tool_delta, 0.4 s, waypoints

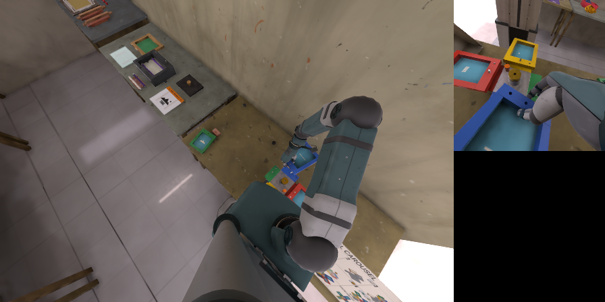R 373 863 257, 43 89 -16, -83 32 -46, 13, tips 17 28 124, 17 67 125, 6 45 63. Base. Camera 1852, 0 93 36, 100 0 0

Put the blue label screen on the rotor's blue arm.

R539495532475481462487t503527490i503473490m500500500 B500500500
